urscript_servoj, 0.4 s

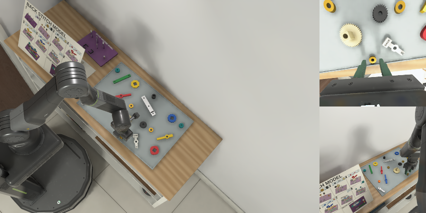R joints 33 49 98 0 34 -31, 399 -302 889, 0 0 -100, -3 -100 0, 38. Torso joints 539. Base. Camera 96 -619 2376, 35 18 -92, 67 -73 11
servoj([0.5822, 0.8500, 1.7045, -0.0054, 0.5858, -0.5466])
rq_move(166)
set_torso([0.539])
set_base([0.000, 0.000, 0.0000])

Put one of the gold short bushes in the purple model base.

servoj([0.5819, 0.8690, 1.7063, -0.0055, 0.5648, -0.5461])
set_base([0.000, 0.000, -0.0004])
